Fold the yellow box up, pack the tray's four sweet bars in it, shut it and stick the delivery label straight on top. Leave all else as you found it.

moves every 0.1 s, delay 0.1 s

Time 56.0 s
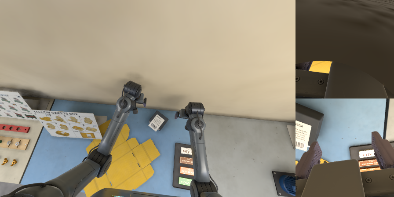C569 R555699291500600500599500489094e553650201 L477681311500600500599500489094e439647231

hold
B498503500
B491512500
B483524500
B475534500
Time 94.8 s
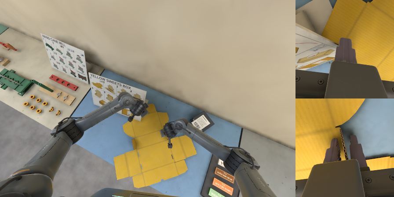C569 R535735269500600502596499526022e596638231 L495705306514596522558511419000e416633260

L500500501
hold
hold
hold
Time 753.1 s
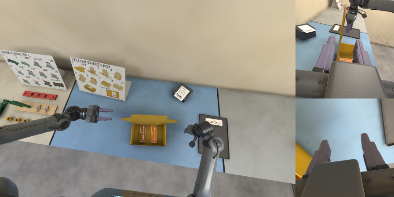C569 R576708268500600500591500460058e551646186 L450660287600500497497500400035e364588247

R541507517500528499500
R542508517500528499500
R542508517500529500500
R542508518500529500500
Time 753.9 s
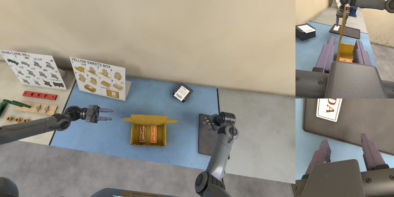C569 R612715283499600499527500404058e566647206 L450660287600500497497500400035e364588247

R542507517501528499500
R539507516500526500500
R524504510500516500500
hold
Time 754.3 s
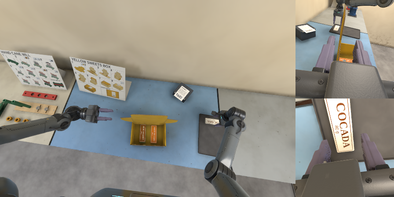C569 R630718291499600500488500401058e577643219 L450660287600500497497500400035e364588247

hold
hold
hold
hold
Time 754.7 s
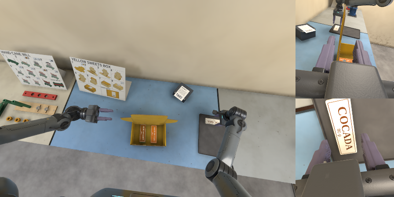C569 R630718291500600500486500401058e578643220 L450660287600500496496500400035e364588247

R501515500
R502528500
R502527500
R501520500500500499480
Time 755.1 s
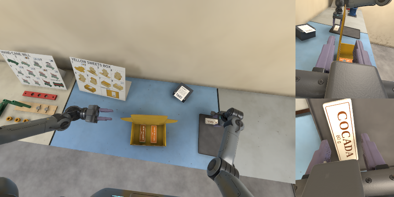C569 R630726291500600500486500401058e580642221 L450660287600500496496500400035e364588247

R500512500
R500506500
hold
hold
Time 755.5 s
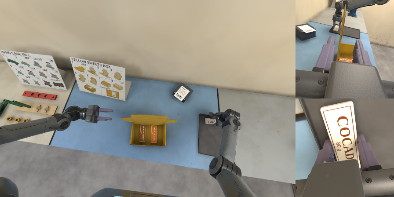C569 R631731291500600500486500401045e582641223 L450660287600500496496500400035e364588247

hold
hold
R499500500500500500490
hold
R500500500
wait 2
R498477500
R495455498500499500500
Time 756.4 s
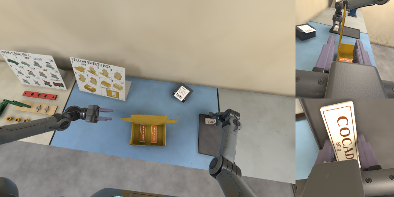C569 R631731291500600500486500401044e582641223 L450660287600500496496500400035e364588247

R486460494500492501500
R476476490500485501500
R464487486500478500500
R456492483499473500500
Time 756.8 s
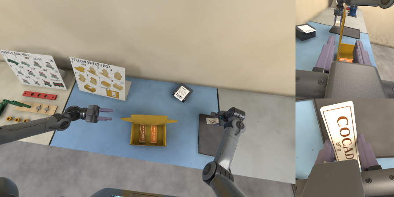C569 R625715289500600501498501400044e574645215 L450660287600500496496500400035e364588247

R452494481499471500500
R452494482500470501500
R452494481500470501500
R452493481500471500500
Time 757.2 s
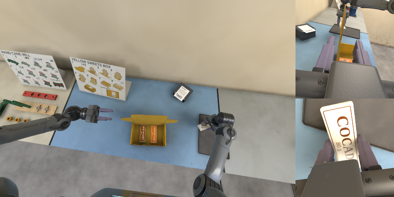C569 R605712281500600500540500408044e563647202 L450660287600500496496500400035e364588247

R452493481500471500500e482499476
R452494482499471501500e484498479
R453493482499471501500e485497478
R453493482500471501500e488496477
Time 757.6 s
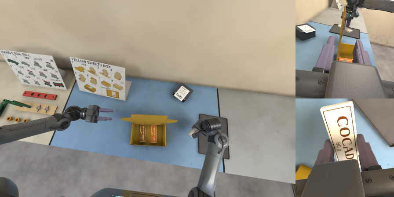C569 R584709272501600500576500435044e555647190 L450660287600500496496500400035e364588247

R457494484500471500500e493497480
R462495486500471500500e495497485
R464496488499472501500e497497488
R462497490499476501500e501498490
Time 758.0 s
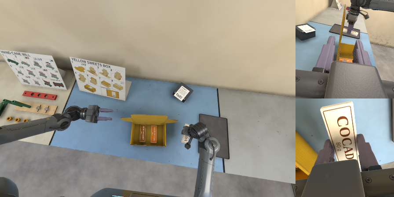C569 R565706265501600501597500474044e552645181 L450660287600500496496500400035e364588247

R452497493500486500500e510500493
R441498495
R434499499
R434501504500500501500
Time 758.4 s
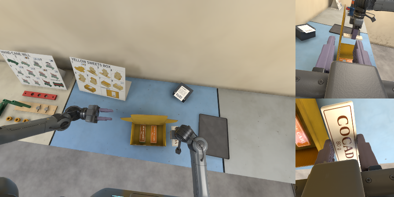C569 R543705261501600500600499497044e557645178 L450660287600500496496500400035e364588247

R436504511
R441506514
R464504510
R488501504
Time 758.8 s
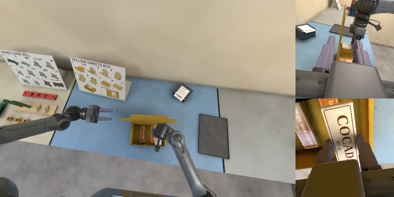C569 R518706264501600500600499498044e560647191 L450660287600500496496500400035e364588247

hold
hold
hold
hold
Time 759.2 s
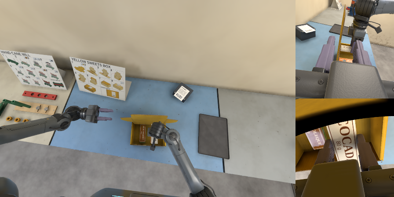C569 R512707265500600500600500497044e559647193 L450660287600500496496500400035e364588247

R500515502
R499531504
R501537504
R501536502
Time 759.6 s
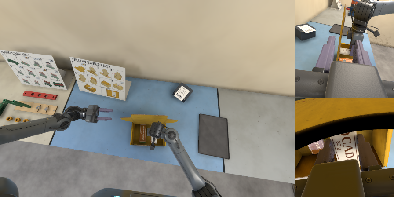C569 R512714266500600500600500497044e563647197 L450660287600500496496500400035e364588247

R501530500
R501523500500500500514e509498515
R500513500
hold
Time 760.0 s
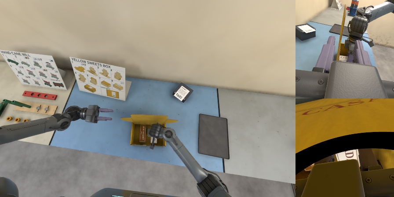C569 R512727266500600500600500497044e569647205 L450660287600500496496500400035e364588247

hold
hold
hold
hold
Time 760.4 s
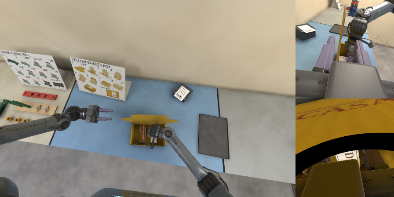C569 R512728266500600500600500497058e569647206 L450660287600500496496500400035e364588247

hold
R499478497
R499456493500500500478
R504448489501500501500
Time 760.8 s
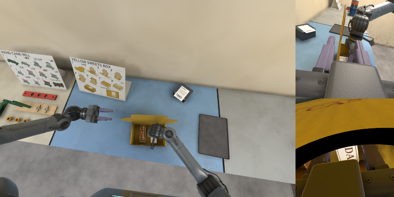C569 R512721266500600500600500497058e569647203 L450660287600500496496500400035e364588247

R512451488502498500500
R520467490508491500500
R525484494514484501500
R528492494515482501500
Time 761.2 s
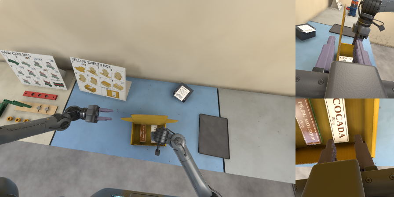C569 R518704261498600509600502506036e566647188 L450660287600500496496500400035e365588247

R527494494514483502500
R525495492512484503500e588460524
R526495492512484502500e575453517
R525495491513483503500e563450513
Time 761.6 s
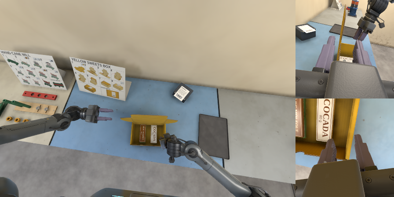C569 R530701259491596528595500532036e604635196 L450660287600500496496500400035e364588247

R528493492515482503500
R529491496517481503500
R527489501518479503500
R524486507516476504500
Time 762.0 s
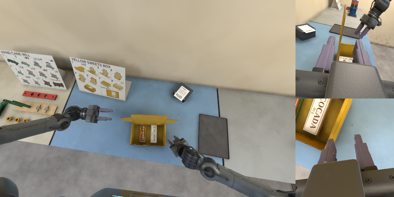C569 R541698256476586544583494556036e627614198 L450660287600500496496500400035e364588247

R520484512511474505500 L502500501
R513482521504472506500 L514500501
R507480528498471507500 L526500501
R504477536495471506500 L532499501
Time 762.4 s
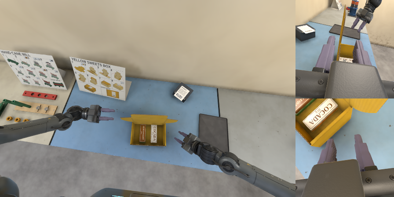C569 R548691263452578540555491583036e637597200 L454660287600500497497500400035e365589248

R500477540494471506500 L532500501
R497476542494471506500 L531500501
R497477540494473505500 L529500501
R498484525496483503500 L518499500
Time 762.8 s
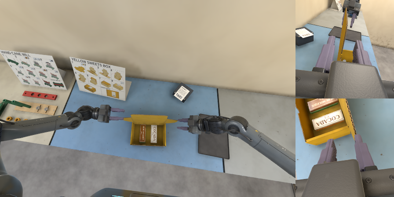C569 R549681280434574509515501599036e635597215 L468660287600500496496500400035e369592252

R498494509
L499501498
hold
L500500501
